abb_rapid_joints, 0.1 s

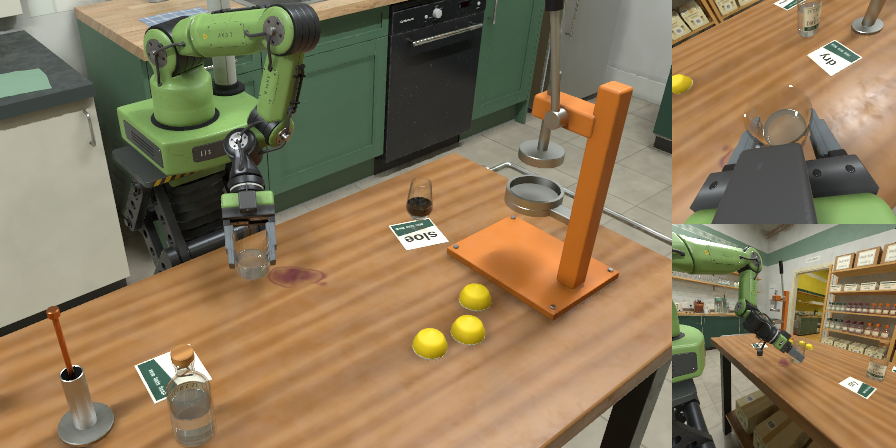R joints -17 67 -11 133 47 -52 77, 454 -105 933, 71 -41 -57, -50 -87 0, 62. Torso joints 313. Camera 1333 -601 1663, -66 52 -55, 62 79 0
MoveAbsJ [-17.2,67.3,-10.8,132.9,47.3,-52.2,76.5], vmax, fine, tool0;
g_MoveTo 61.9;
Set_torso [312.9];

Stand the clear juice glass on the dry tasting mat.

MoveAbsJ [-4.1,63.5,-8.9,126.6,35.5,-52.1,56.1], vmax, fine, tool0;
g_MoveTo 52.3;
